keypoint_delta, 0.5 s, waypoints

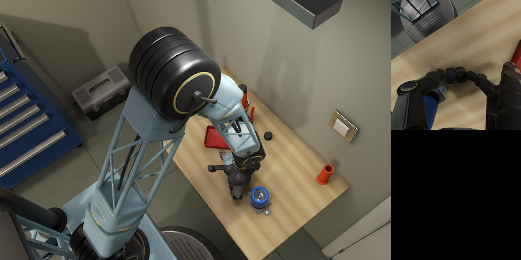R -14 1123 401, -18 98 0, -4 0 100, 48, tips 0 -37 175, 30 110 169, 0 34 177, -30 110 169. Camera 2019, -12 87 48, 99 13 0

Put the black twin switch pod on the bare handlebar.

R469403548492501525517502493t500527492i500497502m500460485r500492505
